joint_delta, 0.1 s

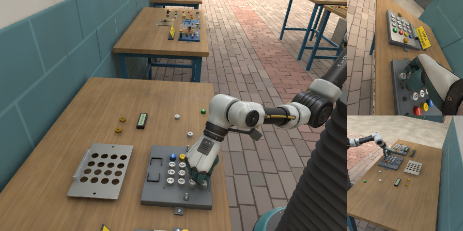R joints 36 -6 73 10 -75 -24, 620 -138 42, 0 0 -100, 90 45 0, 8, tips 15 30 124, 16 61 125, 7 45 63, -10 42 56, -22 42 51. Torso joints 402. Base. Camera 914 244 608, -37 -73 -58, -90 44 2

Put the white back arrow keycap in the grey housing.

R501501500500498500504t500497500i500503500m500500500r500499500l500500500 B500500500
